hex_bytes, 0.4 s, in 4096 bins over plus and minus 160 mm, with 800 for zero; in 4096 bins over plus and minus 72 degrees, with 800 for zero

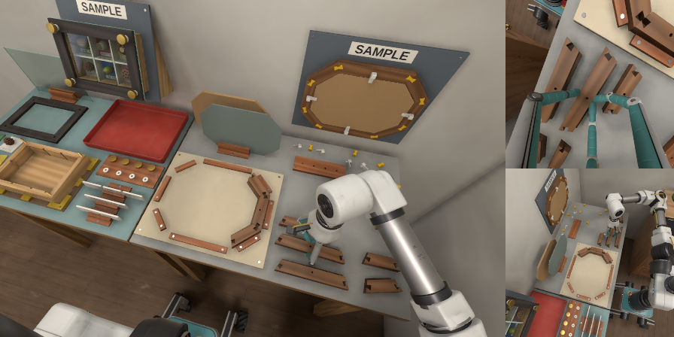R 171 704 203, 1 100 0, 30 0 95, 20, tips 0 -27 199, 6 10 196, -5 10 196. Base. Camera 1583, 1 84 55, 100 -1 0

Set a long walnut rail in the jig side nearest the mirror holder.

A8C9106A3802802B01F8B80080080083C7EC8107C87EB810800800800
